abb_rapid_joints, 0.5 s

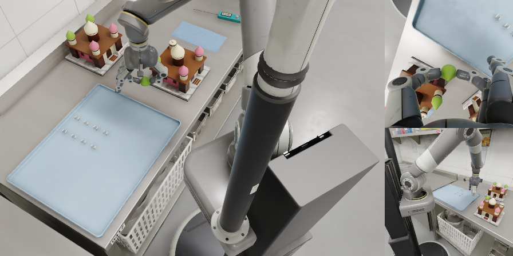R joints 30 43 54 111 -61 59 -30, 556 109 140, 0 0 -100, 47 88 0, 30, tips 0 -28 158, 30 95 176, 0 25 159, -30 99 175. Torso joints 890. Base. Camera -227 360 1031, 49 -28 -83, -49 -87 1
MoveAbsJ [29.7,42.5,53.6,110.8,-60.6,58.7,-30.1], vmax, fine, tool0;
g_MoveTo 30.3;
Set_thumb [0.0,-28.2,157.7];
Set_index [30.3,95.5,176.1];
Set_middle [0.0,25.4,159.5];
Set_ring [-30.3,98.7,175.0];
Set_torso [890.0];
Set_base [0.0,0.0,0.0];

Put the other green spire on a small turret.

MoveAbsJ [34.9,44.0,51.9,96.2,-58.6,70.2,-51.4], vmax, fine, tool0;
g_MoveTo 15.7;
Set_thumb [0.0,-23.3,155.8];
Set_index [30.3,95.2,176.3];
Set_middle [0.0,18.8,157.1];
Set_ring [-30.3,98.8,175.1];
Set_base [-0.1,0.0,0.0];
